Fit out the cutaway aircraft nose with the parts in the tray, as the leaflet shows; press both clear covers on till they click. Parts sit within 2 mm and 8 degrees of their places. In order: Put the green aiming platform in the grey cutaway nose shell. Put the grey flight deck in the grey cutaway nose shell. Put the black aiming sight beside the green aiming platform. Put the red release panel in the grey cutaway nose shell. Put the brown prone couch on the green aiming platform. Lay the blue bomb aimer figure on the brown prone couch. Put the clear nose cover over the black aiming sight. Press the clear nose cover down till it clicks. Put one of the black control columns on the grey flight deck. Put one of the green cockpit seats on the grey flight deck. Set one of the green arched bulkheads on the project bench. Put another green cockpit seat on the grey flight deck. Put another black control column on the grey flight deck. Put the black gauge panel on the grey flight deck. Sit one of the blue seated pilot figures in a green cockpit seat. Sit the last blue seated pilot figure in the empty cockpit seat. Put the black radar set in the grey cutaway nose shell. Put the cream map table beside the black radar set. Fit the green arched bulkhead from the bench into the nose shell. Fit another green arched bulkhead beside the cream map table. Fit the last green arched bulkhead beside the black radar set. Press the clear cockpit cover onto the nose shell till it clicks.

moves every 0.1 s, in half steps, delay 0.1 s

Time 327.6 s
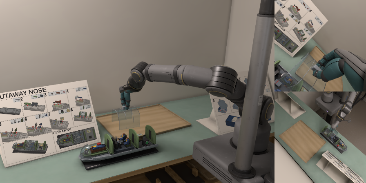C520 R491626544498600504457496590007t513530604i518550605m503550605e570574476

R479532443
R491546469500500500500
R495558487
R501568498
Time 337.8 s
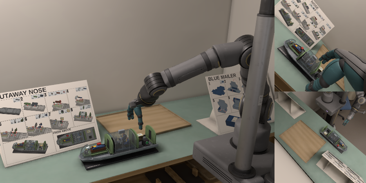C520 R502623508498600505454495588070t512498605i518580606m503580605e592551489

hold
hold
hold
hold
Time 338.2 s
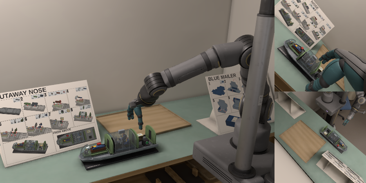C520 R502623508498600505454495588070t512498605i518580606m503580605e592551489

done
